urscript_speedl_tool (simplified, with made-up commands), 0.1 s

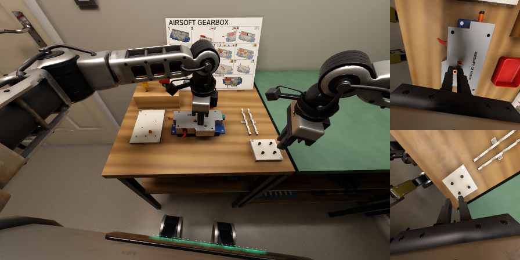R 252 336 220, 0 100 0, 37 0 93, 18. L 21 357 324, 0 100 0, 11 0 99, 11. Base. Head 6 52. Camera 438, 0 79 62, 100 0 0

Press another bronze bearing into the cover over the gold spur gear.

right: speedl(in_tool([0.000, 0.000, 0.000, 0.00, 0.00, 0.00]), a=5)
right: rq_move(214)
left: speedl(in_tool([0.009, 0.002, 0.000, 0.01, 0.00, 1.83]), a=5)
left: rq_move(255)
set_base([0.000, 0.000, 0.00])
set_head([0.00, 0.00])
